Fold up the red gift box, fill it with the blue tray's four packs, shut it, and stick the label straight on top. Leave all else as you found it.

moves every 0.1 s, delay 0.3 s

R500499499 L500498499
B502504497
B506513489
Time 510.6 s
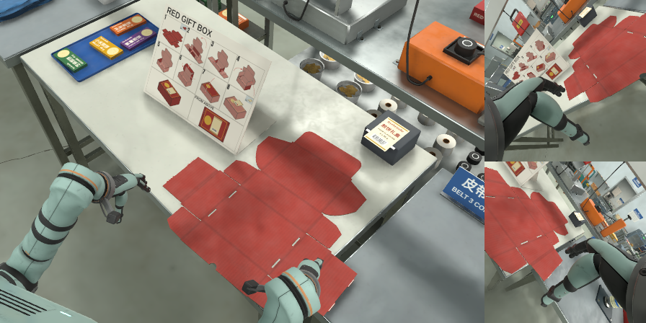C551 R529720344500600500550500586081t513490603i518589604m503590605e498733284 L437721395500600500450500414080t513510603i518411604m503410605e380729350

B512525479
B518536469
B523545461
B526550457
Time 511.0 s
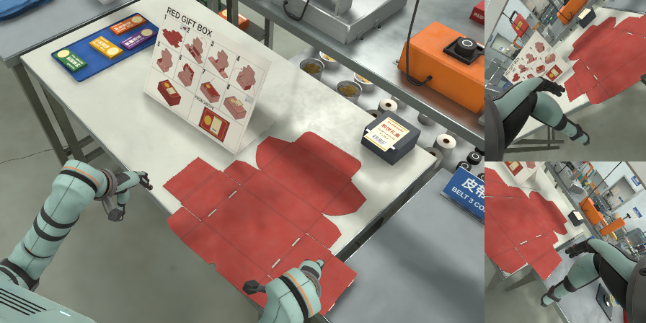C551 R530720344500600500552500585081t513490603i518589604m503590605e497733286 L438720397500600500448500415080t513510603i518411604m503410605e379729354

B528553455
B527553455
R501498497 B525549457
B521542463
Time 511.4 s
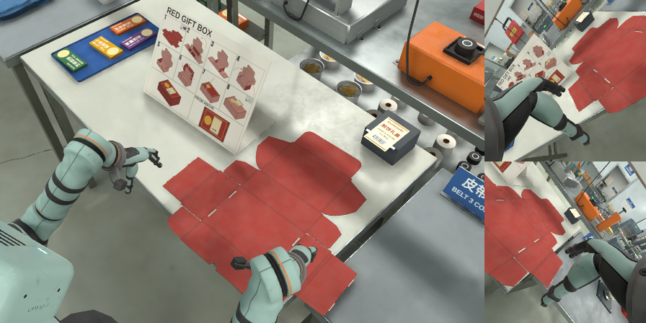C551 R525720353500600500562500578081t513490603i518589604m503590605e488733296 L441721417500600499438500422080t513510603i518411604m503410605e378729377

B517533472
L501497495 B511521482
B505509492
hold
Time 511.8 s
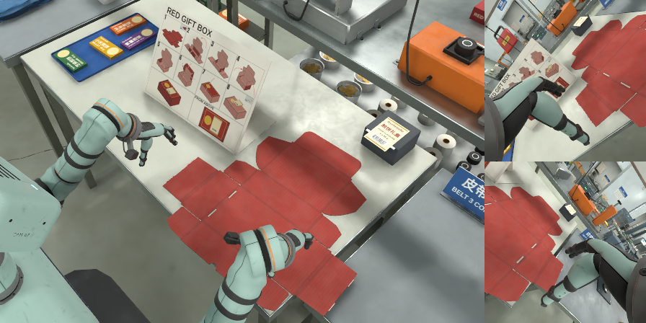C551 R523720361500600499571500570081t513490603i518589604m503590605e478733310 L447721435500600499429499430080t513510603i518411604m503410605e381729404

hold
hold
hold
hold
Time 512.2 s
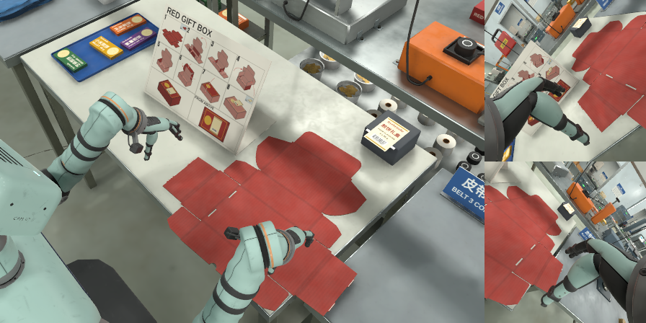C551 R524720361500600500573500568081t513490603i518589604m503590605e476733314 L450721437500600500427500432080t513510603i518411604m503410605e382729411

hold
hold
hold
hold
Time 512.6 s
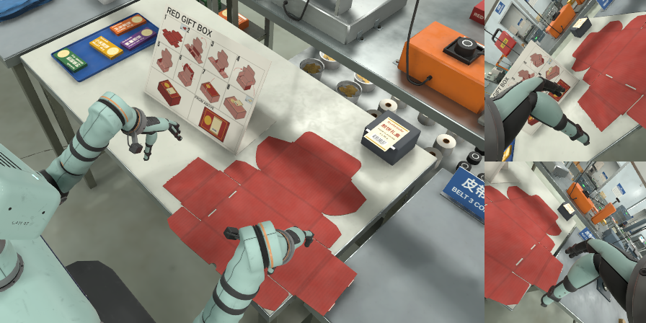C551 R523720362500600500573500568081t513490603i518589604m503590605e476733314 L449721438500600499427500431080t513510603i518411604m503410605e382729411

hold
R500501500e513504491 L500501500e487492514
R500506500e526509482 L500506499e473482531
R500510499e533513478 L500510499e468476538
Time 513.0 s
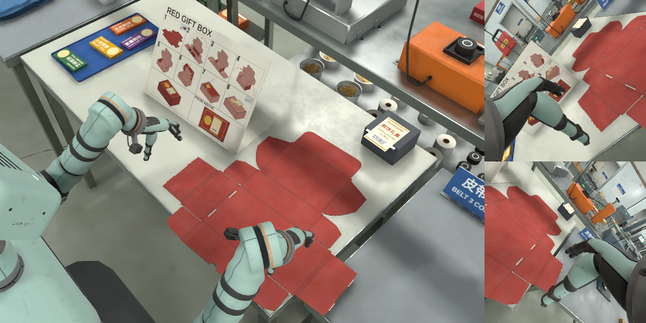C551 R523719362500600500573500568081t513490603i518589604m503590605e476733314 L449721437500600500427500431080t513510603i518411604m503410605e382729411

R500511498e535512478 L500511499e470472538
R500510498e537507477 L500509499e475468534
R500507499e536501478 L499505498e479464529
Re522498487 L499500498e484461522
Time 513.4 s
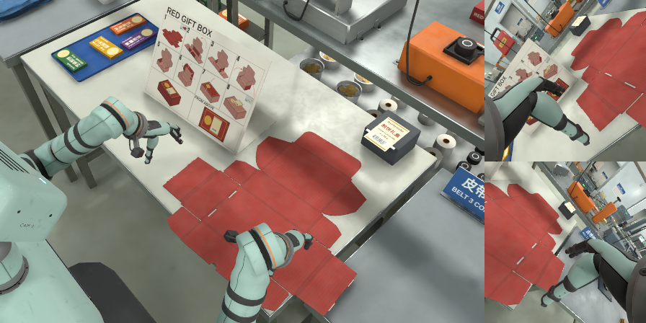C551 R523723362500600499573500568081t513490603i518589604m503590605e485737307 L449725437499600500427500431080t513510603i518411604m503410605e372723421

R499498498 Le491472513
hold
hold
hold
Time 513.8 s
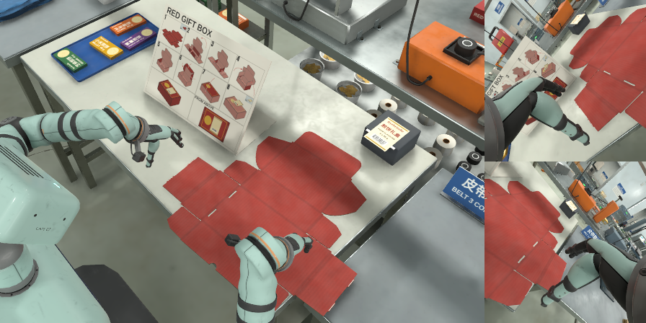C551 R524726362500600499573500568081t513490603i518589604m503590605e499738299 L450728437500600500427500431080t513510603i518411604m503410605e363707434

R514510505499499501500t500501500i500499500m500499500 L508510506500499500500t500499500i500501500m500501500
R528522512497498502500t500505501i500495501m500495500 L515521514500498501500t500495501i500505501m500505500
R533527514497497502500t500504501i500494501 L519525516500498502500i500506501
R533527514497497502500t500506501i500494501m500495500 L519524516500497501500t500493501i500506501m500505500
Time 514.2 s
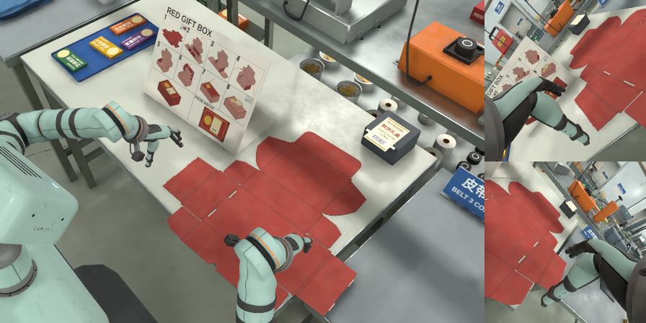C551 R524727362500600500573501569081t513490603i518589604m503590605e499738299 L450728438500600500427500431080t513510603i518411604m503410605e362705435

R533526514497497502500m500495500 L518524516501497501500i500504500m500505500
R532526514497497502500t500509501i500495501m500498500 L517524516501498501500t500490501i500505501m500503500
R532526514497498501500t500501500i500499500m500498500 L517524516501498501500t500499500i500501500
R532526514497498501500t500509501i500495500m500496500 L517524516501498501500m500501500
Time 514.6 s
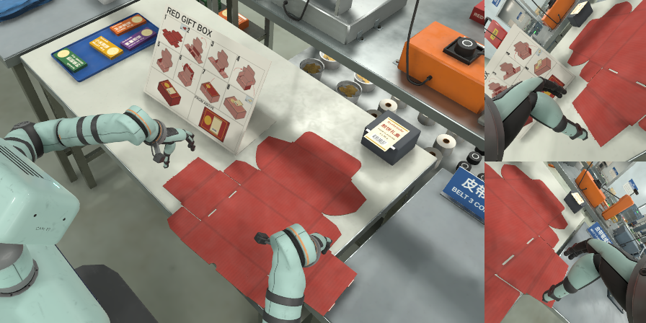C551 R538739369496600493570508571075t513496605i518582606m503584605e507734295 L458739445498600499430498428074t513504605i518418606m504416605e369711433

R532527514498497502500t501520500i500488500m500492500 L518524516501497501500
R530525513498497502500t500497499i500502499m500499500 L517523515
R519514507m500503500 L510513509501499500500i500499500
Rm500504500 L503503502
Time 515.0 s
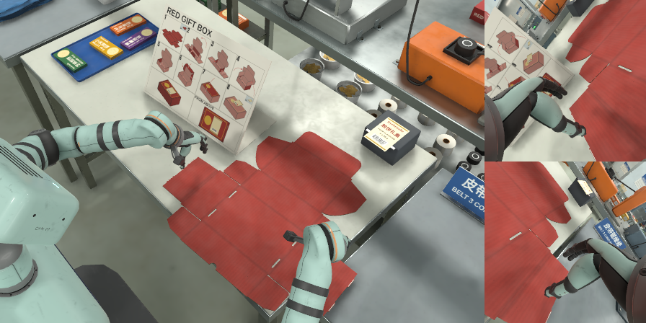C551 R552751375493599488567514573062t513503605i518577606m504580605e512729298 L465751453495600499433496426068t513501605i518420606m504419605e376716432

R499498499i500503500
R498498499500500499500t500498500
hold
hold
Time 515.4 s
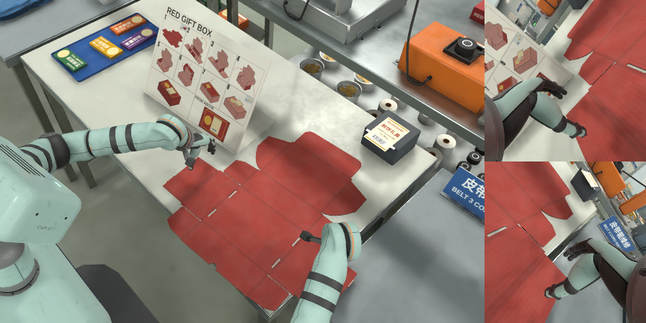C551 R559757378492599486565516574068t513499604i518580605m503580605e515725302 L469756456495600499434496425070t513501605i518419606m504419605e382718430

hold
hold
L499497499
hold
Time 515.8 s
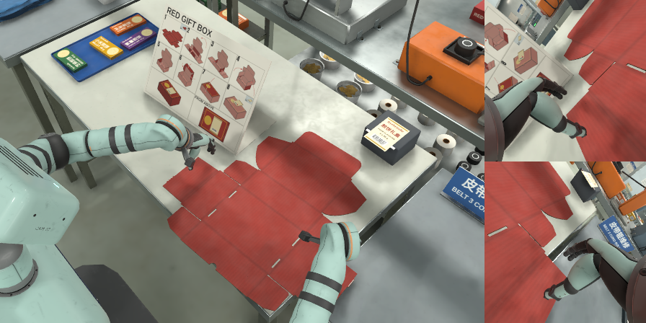C551 R559757378492599486565516574070t513498605i518581605m503581605e515725302 L469756456495600500434496425070t513501605i518419606m504419605e382718430

R499498499
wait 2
R499509497 L500510497
R499519494 L500521496
R499518495 L500520497
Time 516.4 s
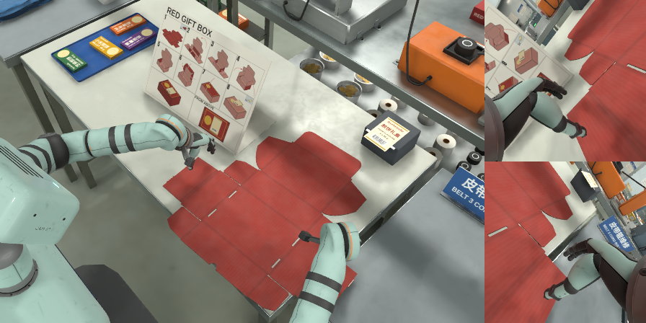C551 R559757378492599486565516574070t513498605i518581605m503581605e515725302 L469756456495600500434496425070t513501605i518419606m504419605e382718430

R499512497 L500514497
R499505499 L500507498
hold
hold
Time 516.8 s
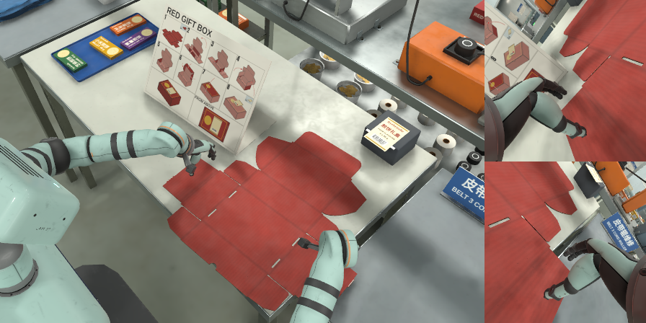C551 R559763377492599486565516574070t513498605i518581605m503581605e514726300 L470763455495600500434496425070t513501605i518419606m504419605e382720428

R493499491500501500500 L496498496
R486500483500502500500 L492497491499501500500
R480499477500502500500 L487497486500502500500
R477498473500503500500 L484497481500503500500
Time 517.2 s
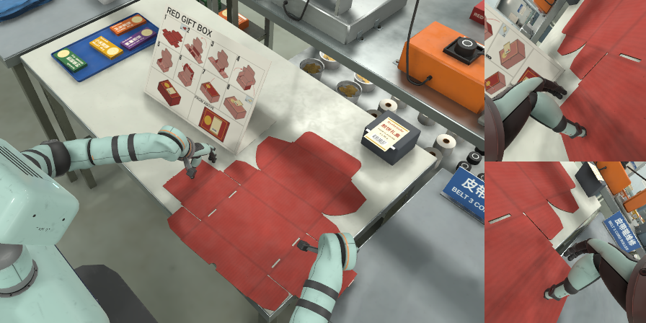C551 R558765377492599486565516574070t513498605i518581605m503581605e513727300 L470765455495600500434497425070t513501605i518419606m503419605e382721428

R476498471500503501500 L484498479500503500500
R476499472500503501500 L484498480500503500500
R476500472500503500500 L484499480499504500500
R477500473499503500500 L485499481499503500500
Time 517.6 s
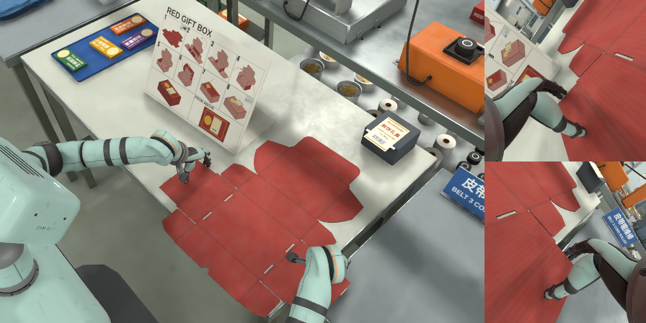C551 R551765367492599486568515572070t513498605i518581605m503581605e509733290 L465764449495600500432497427070t513501605i518419606m503419605e376722427

R482499479499502501500 L488499485500502501500i500501500
R488499486499502501500 L491499489500502501500
R494499493 L495499494
R498499497500500500500
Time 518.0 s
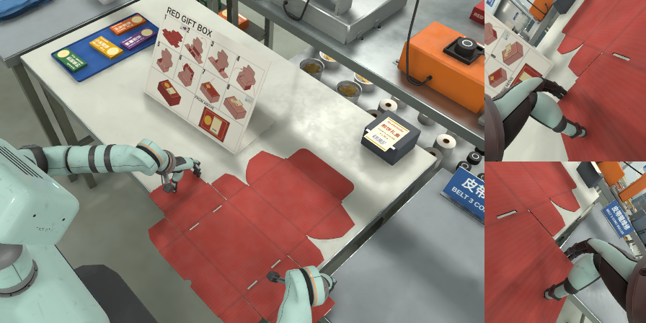C551 R542765357492599487571515569070t513498605i518581605m503581605e502739279 L459764442496600500428497430070t513501605i518419606m503419605e368723425

R500499499
hold
hold
hold
